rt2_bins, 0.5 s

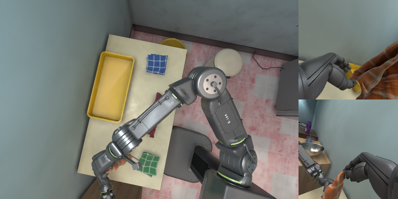R 519 -34 366, 1 47 -88, 70 63 34, 0, tips 13 44 101, 19 46 107, 3 37 105, -11 38 102, -23 40 92. L 564 4 149, -11 -98 -14, -99 12 0, 29, tips 13 -19 104, 17 -60 106, 3 -60 105, -11 -61 102, -24 -63 92. Base. Camera 418 -282 995, 2 -7 -100, -96 -27 0

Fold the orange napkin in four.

0 128 128 128 128 128 128 255 128 128 128 128 128 128 128 128 128 128 128 128 128 128 128 126 121 128 128 128 128 162 128 128 128 128 128 128 128 128 128 128 128 128 128 128 128 128 128 128
